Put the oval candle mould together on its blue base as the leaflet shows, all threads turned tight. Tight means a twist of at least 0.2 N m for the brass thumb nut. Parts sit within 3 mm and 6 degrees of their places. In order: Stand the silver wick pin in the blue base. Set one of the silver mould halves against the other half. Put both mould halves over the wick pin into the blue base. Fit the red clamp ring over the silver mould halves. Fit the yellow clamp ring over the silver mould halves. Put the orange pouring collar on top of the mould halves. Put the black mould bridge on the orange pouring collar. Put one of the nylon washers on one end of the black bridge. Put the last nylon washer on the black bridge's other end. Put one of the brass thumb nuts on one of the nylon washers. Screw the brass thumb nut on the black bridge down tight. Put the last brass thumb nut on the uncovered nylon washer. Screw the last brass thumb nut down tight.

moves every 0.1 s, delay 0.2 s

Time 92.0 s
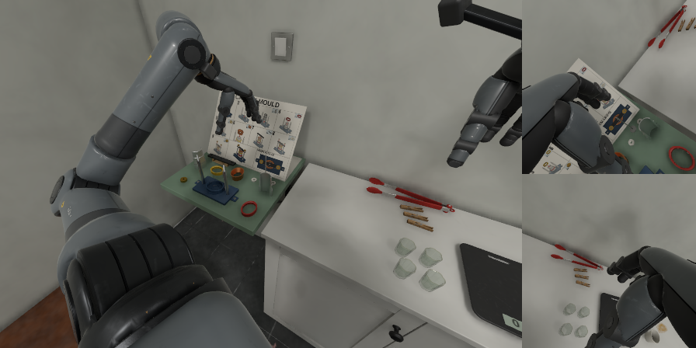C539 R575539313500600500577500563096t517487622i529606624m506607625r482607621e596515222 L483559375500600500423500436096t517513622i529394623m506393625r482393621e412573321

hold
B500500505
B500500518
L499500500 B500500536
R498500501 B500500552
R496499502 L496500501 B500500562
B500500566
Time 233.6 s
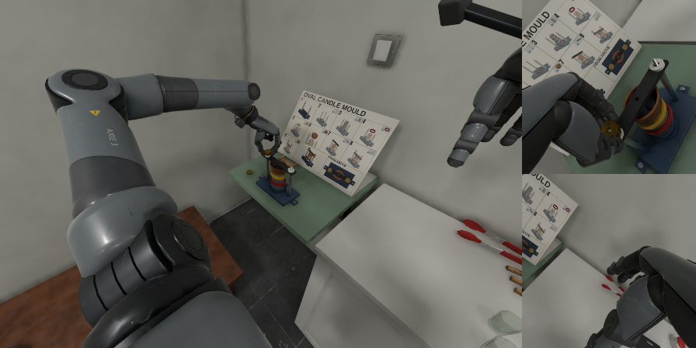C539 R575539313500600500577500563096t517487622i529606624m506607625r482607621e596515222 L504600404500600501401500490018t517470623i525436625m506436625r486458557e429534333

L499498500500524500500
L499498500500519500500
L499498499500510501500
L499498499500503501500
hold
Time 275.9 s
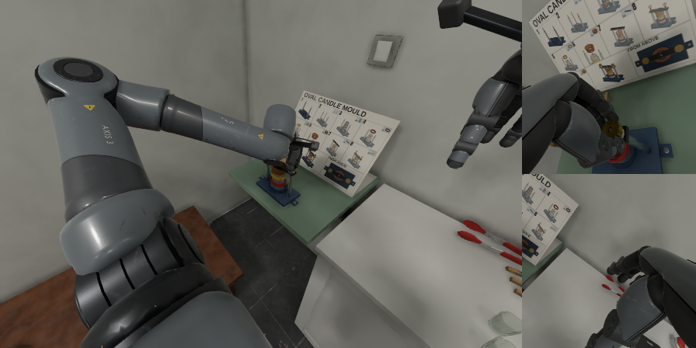C539 R575539313500600500577500563096t517487622i529606624m506607625r482607621e596516222 L523600381500600501450501413017t518472623i525436625m506440624r486457557e430524327

hold
L500500497499516500500
R500500498 L500499497499529501500
L500499497500522500500
hold
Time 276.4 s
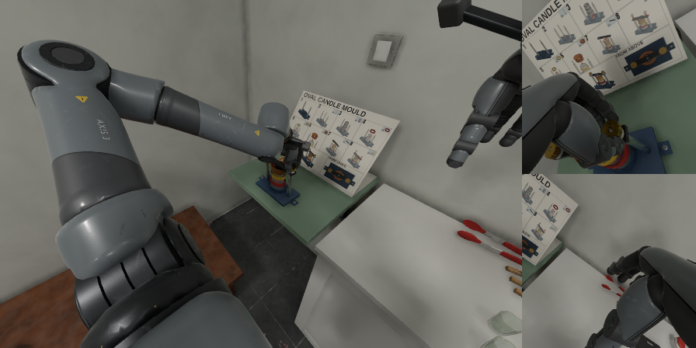C539 R575539313500600500577500563096t517487622i529606624m506607625r482607621e596515222 L523600381500600500440500420018t518472623i525436625m506439625r486457557e430522326

hold
L499499498
L499499498500503500500
L498499498500514500500
L498498498499525501500
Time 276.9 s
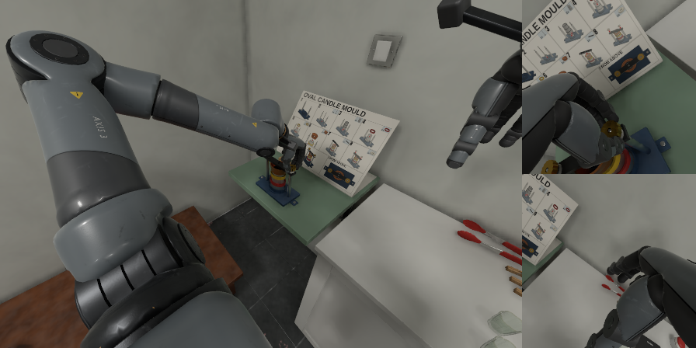C539 R575539313500600500577500563096t517487622i529606624m506607625r482607621e596516222 L523600381500600500426501433018t518472623i525437625m506439625r486457557e429520325

L499498497499522500500
L500498496499511500500t503474490i498523491m500514493
hold
hold
Lt505477492i498521492m500511494
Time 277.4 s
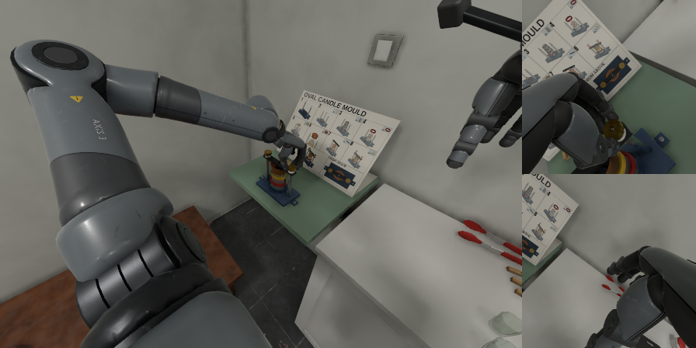C539 R575539313500600499577500563096t517487622i529606624m506607625r482607621e596515221 L523600381500600500410500456015t512470622i525436626m506442624r486457557e429523326

L500498495t502489497i499510497m500505497
Lt499500500i500499500m500499500
Lt499501500
R500499497 Lt500502500i500499500m500499500
Lt500502500i500499500m500499500
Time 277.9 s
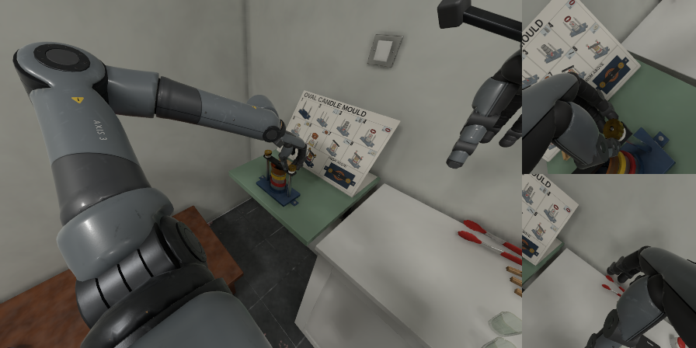C539 R575539313500600500577500563096t517487622i529606624m506607625r482607621e596516222 L523600381500600500410500456019t512471622i525433626m506439625r486457557e429523326

Lt500504500i500498499m500498499
Lt502509501i501492499m500488499r500502504
L500500497500500500500t503508501i501493499m500487498r500501505
Lt504504501i500496500m500489499r500501505
Lm500497500r500501505
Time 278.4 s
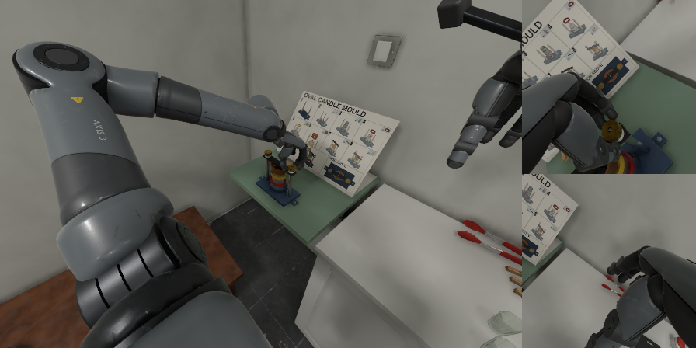C539 R575539313500600500577500563096t517487622i529606624m506607625r482607621e596516222 L523600381500600500410500456035t514479623i526426625m506428624r487459560e429523327

Li500501500m500502501r500501505
Lt501500500r500501504
L500500501500490500500
L501500501500476500500
L501499500500469500500
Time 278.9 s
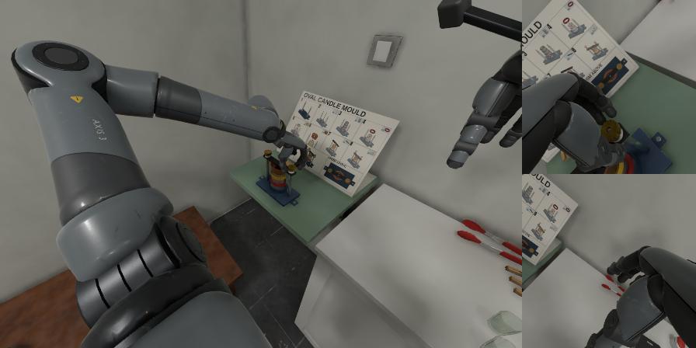C539 R575539313500600500577500563096t517487622i529606624m506607625r482607621e596516222 L523600381500600500413500451037t516480623i526426625m506426625r487460566e429522326

L501500499500467500500
L501500500500475500500
L501499501500488499500
L500499501
L500500500500500500500
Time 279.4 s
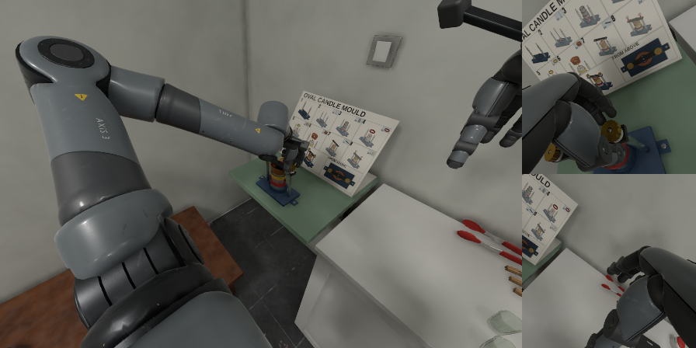C539 R575539313500600500577500563096t517487622i529606623m506607625r482607621e596516222 L523600381500600500444500417037t517480623i526426625m506426625r487460566e430522327

hold
R500500500
hold
Li500502500m500501500
L500499499t500496500i499506500m500506500
Li499506500
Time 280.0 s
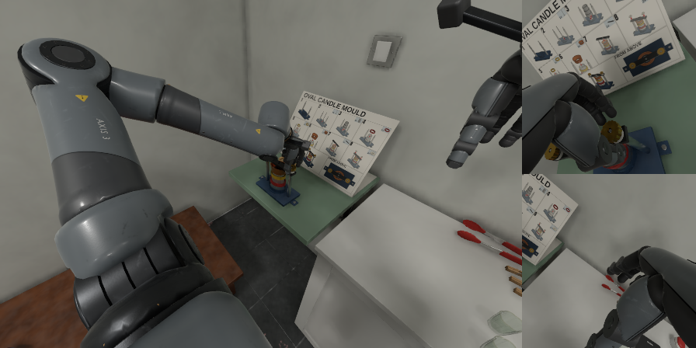C539 R575539313500600500577500563096t517487622i529606624m506607625r482607621e596516222 L524600381500600500444500417037t517480623i526426625m506427625r487460566e430522327

Lt500496500i499507499m500506499
L500500500t500496500i499507499m500506499
Lt500496500m500505500
Lt500496500i500499500m500504500
Lt500499500i500499500m500498500
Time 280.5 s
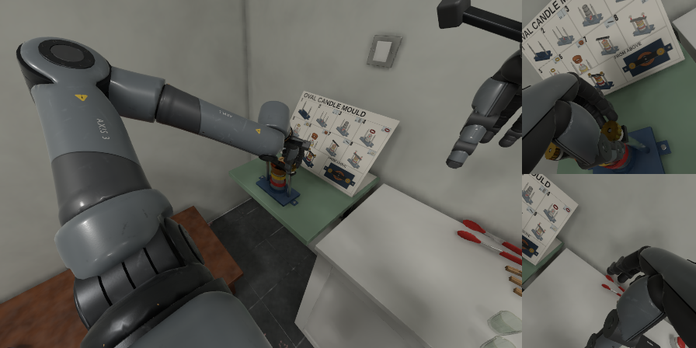C539 R575539313500600500577500563096t517487622i529606624m506607625r482607621e596516222 L524600381500600500444500417025t517476623i525434625m506434624r487460566e430522327

Lt501489497i499506498m500505497r500500499
Lt502480494i499512497m500510496r500500497
Lt502482495i499511497
L500500499500507500500t502481494i499511497m500511496r500500497
L498500498500519500500t502480494m500510496r500500497
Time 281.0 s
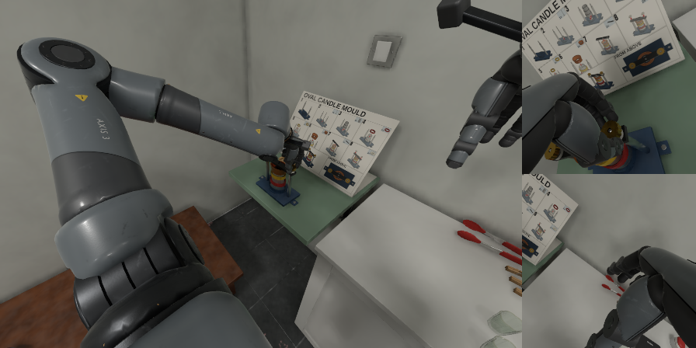C539 R575539313500600500577500563096t517487622i529606624m506607625r482607621e596516222 L524600381500600500444500417019t517472623i525436624m506436624r487460564e430522327

L498500498500526500500t502479493i499512497m500511496
L498500498500527500500t501477492i499514495m500512495r500500497
L499500498500520500500t500475490i499517494m500514494r500500497
L500500498500510500500t498474490i499518494
Lr500499498
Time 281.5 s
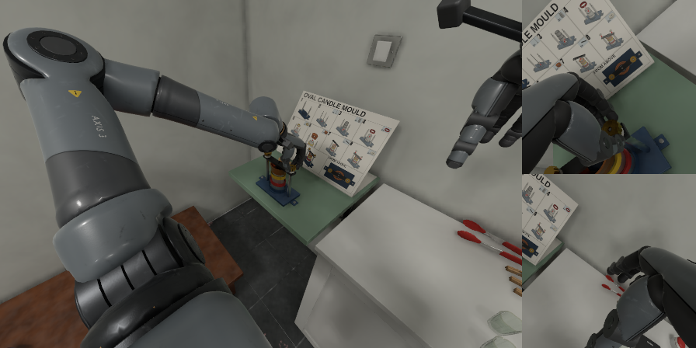C539 R575539313500600500577500563096t517487622i529606623m506607625r482607621e596516222 L523600381500600500417500445017t521470623i525435625m506437624r487460560e430520325

Lr500499498
hold
L499500498500508500500t496474490r500499499
L499500499500519500500
L499499498500519500500
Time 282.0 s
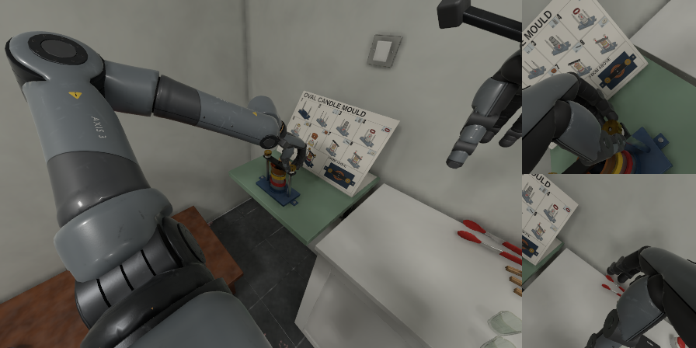C539 R575539313500600500577500563096t517487622i529606623m506607625r482607621e596516222 L523600381500600500415500448017t521469623i525435625m506437624r487459557e429520325

L500499498500510500500t495474489i499518493r500499499
hold
Lt494474489
hold
L499499498500508500500
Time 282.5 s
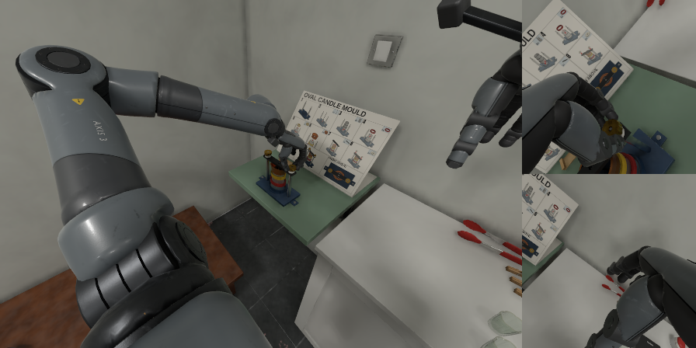C539 R575539313500600500577500563096t517487622i529606624m506607625r482607621e596516222 L523600381500600500406500465017t516469623i525434625m506437624r486457556e428524327

L499500498500519500500t505476491i499519493
L500499497500519500500
L499499496499510501500t509478492i498521493m500510495
L499499495
hold
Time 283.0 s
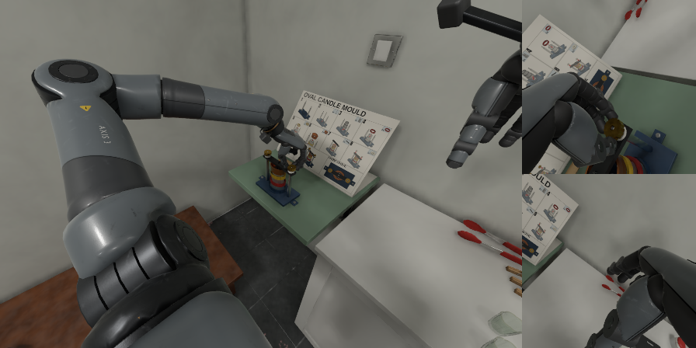C539 R575539313500600499577500563096t517487622i529606623m506607625r482607621e596515221 L523600382500600500401500485013t510467621i525434625m506441623r486457556e428529329

Lt509479492i498520493m500507496
Lt504489497i499510497m500504498
Lt499500500i500499500m500500501
Lt500501500m500499500
Lt500502500i500499500m500499500
Lt501502500i500499500m500499499
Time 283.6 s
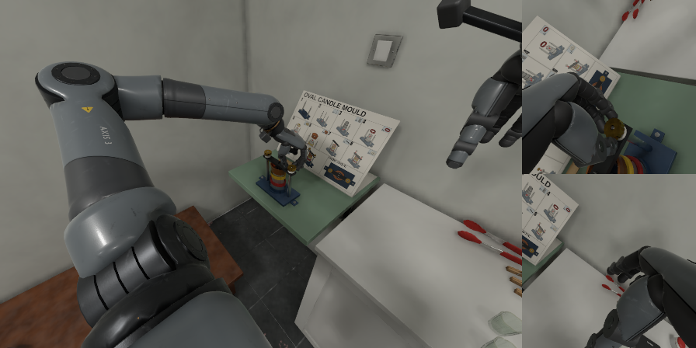C539 R575539313500600499577500563096t517487622i529606624m506607625r482607621e596516222 L523600382500600500401500486016t510468622i525432625m506440624r486457556e428529330

Lt500503500i500498500m500498499
Lt503509501i501493499m500489500r500502504
Lt504509501i501493499m500487500r500501505
R500499498 Lt505508502i500496500m500488501r500500507
Lt504504501i500501500m500496501r500501506
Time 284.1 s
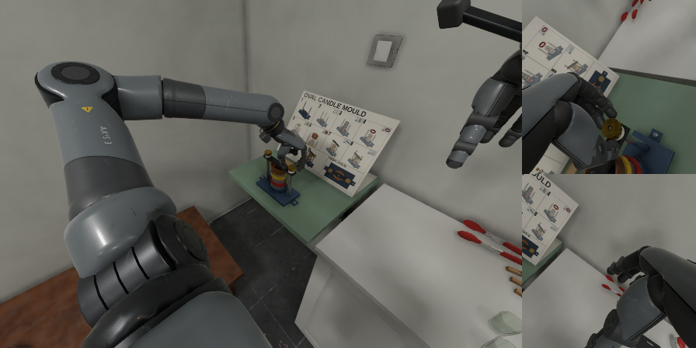C539 R575539313500600500577500563096t517487622i529606623m506607625r482607621e596516222 L523600381500600500401500486029t512474622i526427625m506431623r487458558e428529330

L501500501500494500500m500501501r500501505
L502500501500485500500i500502500r500501503
L501500500500477500500
L500500499500471500500r500500501
L501500499500468500500
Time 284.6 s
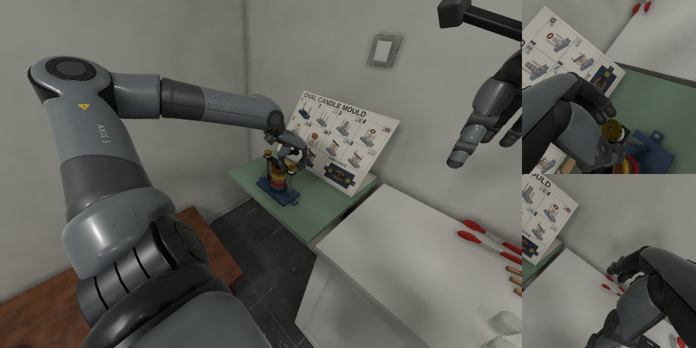C539 R575539313500600500577500563096t517487622i529606623m506607625r482607621e596516222 L523600381499600500406499466037t516480623i526426625m506426625r487459566e428526328

L501500499500467499500
L501500500500467499500
L501499501500471499500
L501499501501478500500
L500500501501488500500
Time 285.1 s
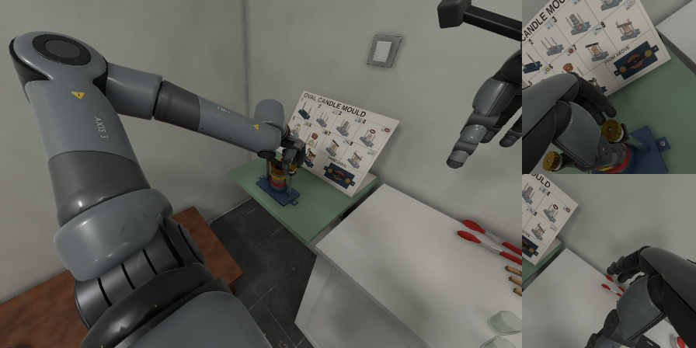C539 R575539313500600500577500563096t517487622i529606624m506607625r482607621e596516222 L523600381500600499441500419037t516480623i526426625m506426625r487459566e430521327

hold
R500500500
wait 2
L501500500
Lt500497500i500503500m500503500
Lt500496500i500505500m500505500
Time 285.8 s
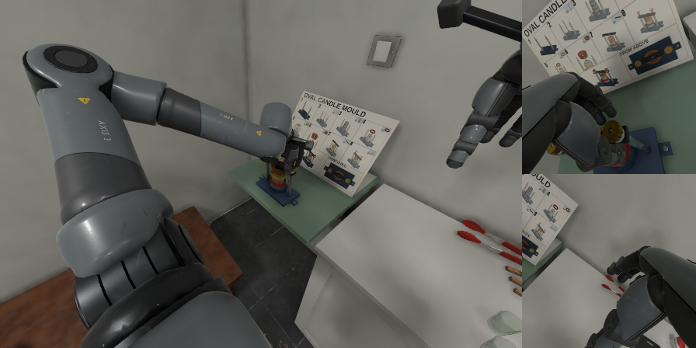C539 R575539313500600500577500563096t517487622i529606623m506607625r482607621e596516222 L523600382500600500450500413037t516480623i526426625m506426625r487459566e430524328

Lt500496500m500505500
Lt500496500i500505500m500505500
Lt500496500i500505500m500505500
Li500505500m500505500
Lt500501500i500505500m500505500
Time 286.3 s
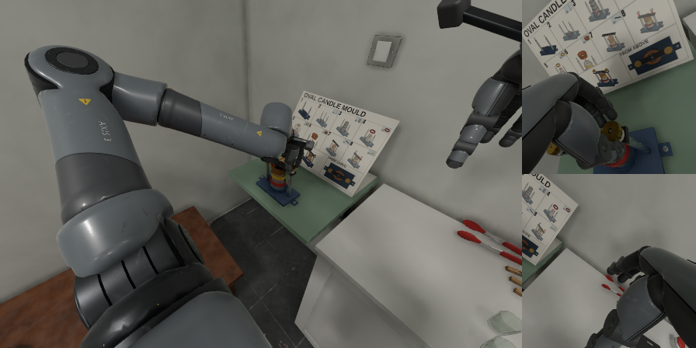C539 R575539313500600500577500563096t517487622i529606623m506607625r482607621e596516222 L524600382500600500450500413027t517475623i525432625m506432625r487459566e430524328

Li500501500m500505500
Lm500503500
L500501499t501487497i499507498m500505497r500500499
Lt503475493i499512496m500510495r500500497
L500500499t502480495i499510497m500508496
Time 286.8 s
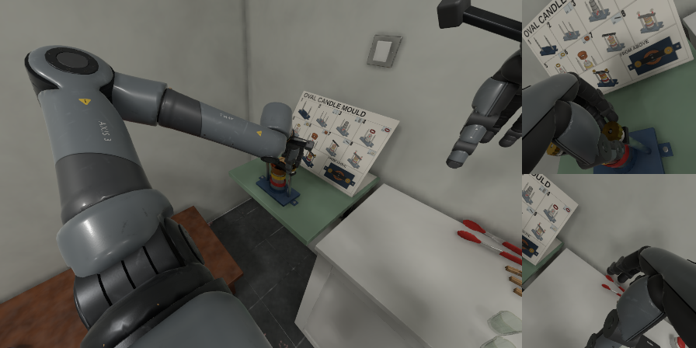C539 R575539313500600500577500563096t517487622i529606623m506607625r482607621e596516222 L524600382500600500450500413023t516476624i525435625m506438625r487459566e430524328

L500500499500502500500t502480494i499511496m500509496r500500497
L499500498499512500500t502479493i499512496m500510495r500500497
L498500498499523500500t502478493
L499500498500527500500t502477493i499514496m500512495r500500497
L499499498500525500500t502475491i499516495m500512495
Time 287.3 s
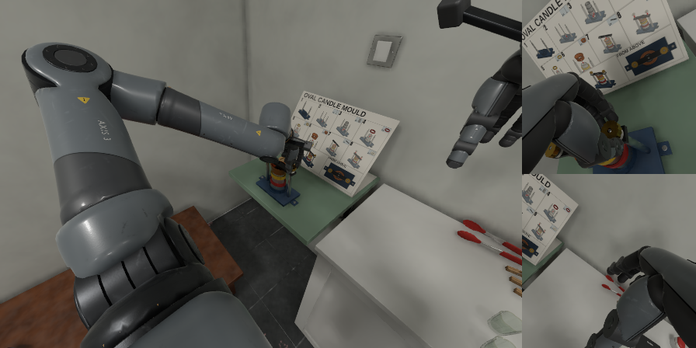C539 R575539313500600500577500563096t517487622i529606623m506607625r482607621e596516222 L523600381500600500439500420018t517472623i525436625m506438624r487459562e430521326

L500499498500516500500t502473489i498519493m500513494r500499497
hold
Lt500473490r500499498
Lt499473490r500499498
L502499497500503500500
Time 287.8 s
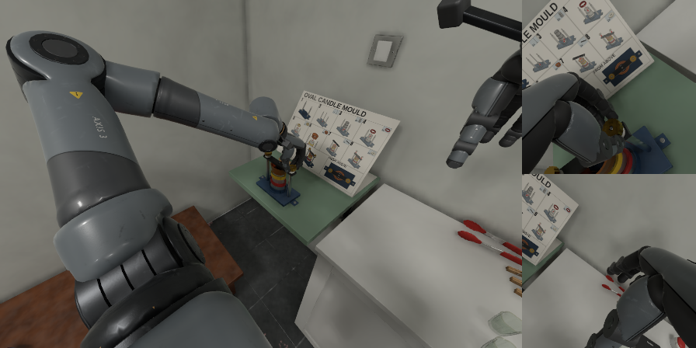C539 R575539313500600500577500563096t517487622i529606623m506607625r482607621e596516222 L523600381500600500419500441017t520470623i525434625m506440624r487458558e430520325

L501499497500514500500
L500498496500521500500
L501498496500515499500
Li498522492m500509496
L502498493t505473490i498525492m500509497
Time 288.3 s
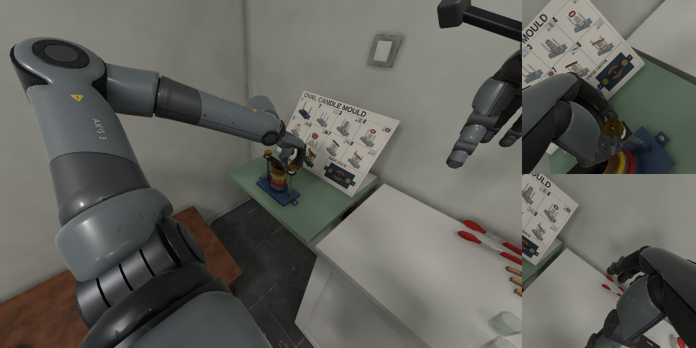C539 R575539313500600500577500563096t517487622i529606624m506607625r482607621e596515221 L523600382500600500411500454016t517470623i525433625m506441623r486458556e429522326

R501499496
Lt505481494i499518495m500507498
Lt502494499i500505499m500502499
Lt501500500i500499499m500499499
Lt500501499i500498499m500498499
Lt500501499i500498499m500498499
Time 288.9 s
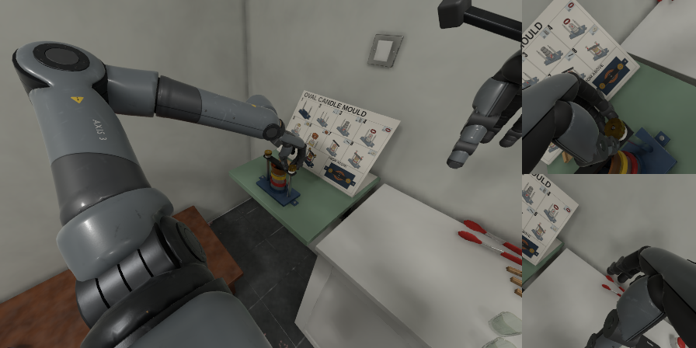C539 R575539313500600499577500563096t517487622i529606624m506607625r482607621e596516221 L523600382501600500409501458015t512469623i525433626m506443624r486458556e429523326

Lt500502500i500498500m500498500
Lt501506501i500495500m500491500r500501502
Lt503509501i501492500m500485501r500501505
Li500495499m500485500r500502507
L499499499t503505501i500500499m500491501r500502506
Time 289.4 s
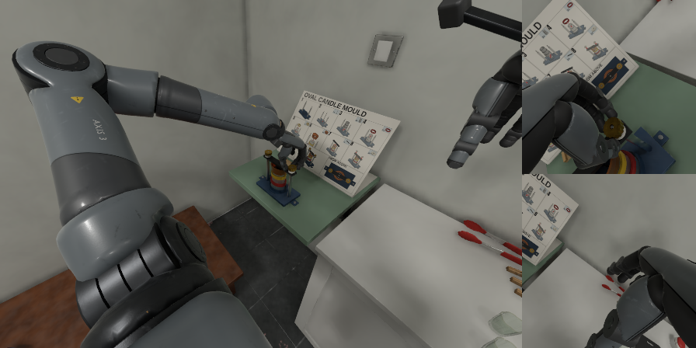C539 R575539313500600499577500563096t517487622i529606623m506607625r482607621e597516221 L523600381501600500409501459023t512472622i526429625m506437624r487458557e429523326

R499500501 Li500502500m500499501r500501505
Li500502500
L500500500500497500500m500503500
L501500501500485501500r500500501
L502500500500474501500
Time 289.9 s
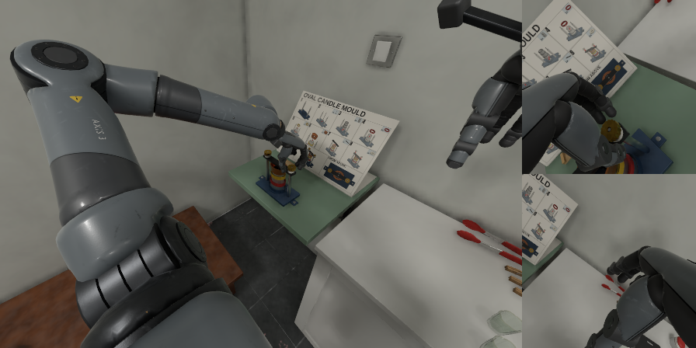C539 R575539313500600500577500563096t517487622i529606624m506607625r482607621e596516222 L523600381501600500409501458038t516480624i526426625m506425625r487460566e429522326

L502500500500468500500e502498499
L501500500500463500500
L501499501500469499500
L500499501500484499500
L500500500
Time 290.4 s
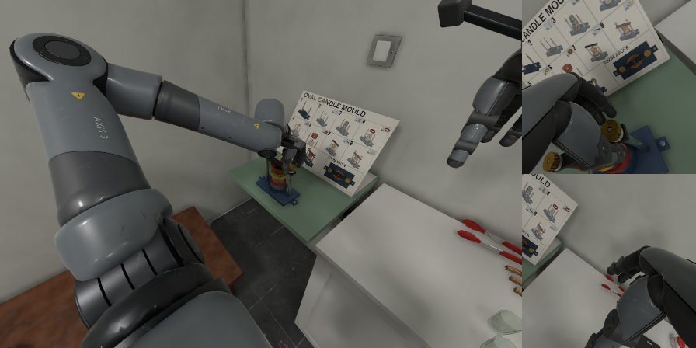C539 R575539313500600500577500563096t517487622i529606624m506607625r482607621e596515222 L523600381499600500438499421037t516480624i526426624m506426624r487460566e430522327

hold
hold
hold
hold
L502500500t500496500i500502500m500503500
Lt500494500i500504500m500505500
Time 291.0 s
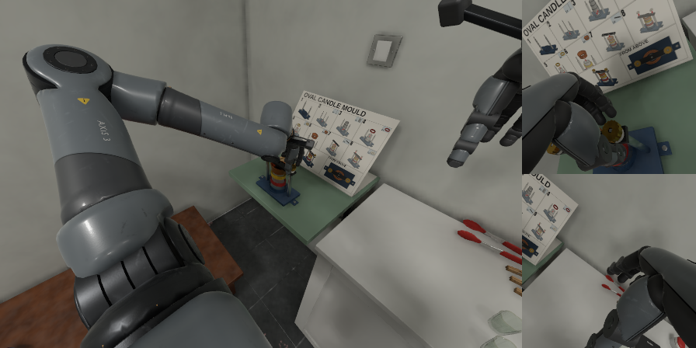C539 R575539313500600500577500563096t517487622i529606624m506607625r482607621e596515222 L523600381500600500450500413037t516480624i526426624m506426624r487460566e430524328

Li500504500m500505500
Lt500495500i500504500m500505500
L499500500t500495500i500504500m500505500
Lt501500500i500504500m500505500
Li500504500m500505500
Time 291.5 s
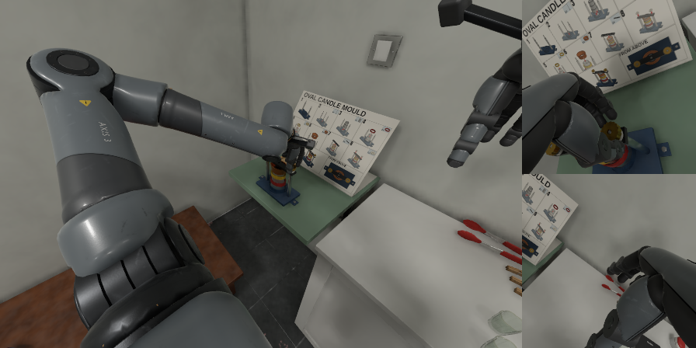C539 R575539313500600500577500563096t517487622i529606623m506607625r482607621e596515222 L524600381500600500450500413026t516474624i526431624m506433625r487460566e430525328

Li500504500m500501500
Li500504500
Lt500498499i500499500m500501499
Lt501486497i500504499m500507498r500499499
Lt502476493i499510497m500511496r500500497
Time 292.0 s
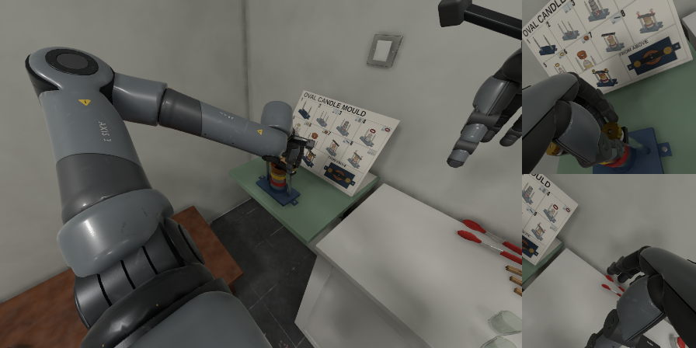C539 R575539313500600500577500563096t517487622i529606623m506607625r482607621e596515222 L524600382500600500450500413022t517474624i525435625m506436625r487460566e430525328

L500500499500502500500t502477493i499511497m500511496
L499500499500512500500i499511496m500512495r500500497
L498500498500522500500t502478493r500500497
L498500498500526500500r500500497
L499500498500525500500t499476492i499514496m500513495r500500497
L500499498500517499500t498474490i499517495m500515494r500500497
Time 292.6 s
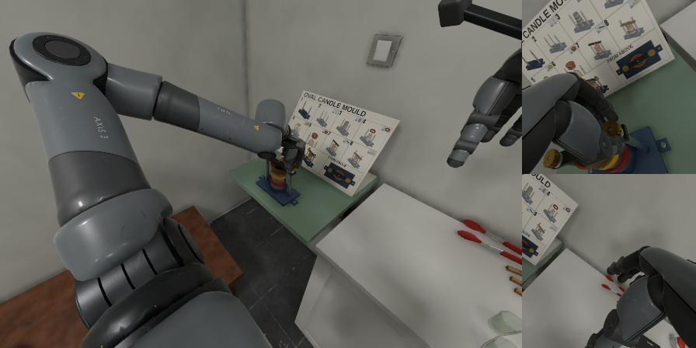C539 R575539313500600500577500563096t517487622i529606624m506607625r482607621e596515222 L523600381500600500432500426018t520470623i525435624m506437624r487460562e430521326

Lt499471488i498519493m500515493
L502500497r500499498
hold
hold
L501499497500512500500t499471488r500499499
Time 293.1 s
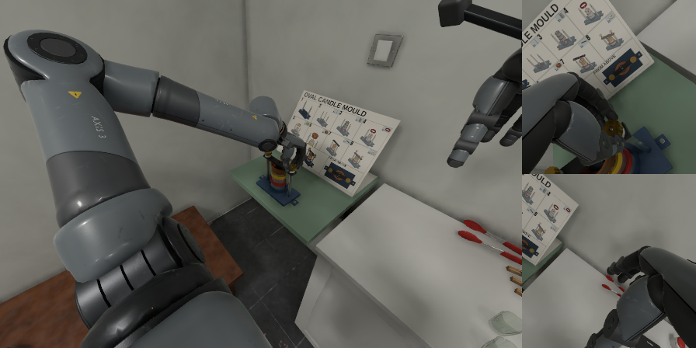C539 R575539313500600500577500563096t517487622i529606624m506607625r482607621e596515222 L523600381500600500420500441017t519470623i525434625m506439624r487459558e430520325

L501499497500522500500
L501499497500517500500
R500499498
L501499496500503500500
hold
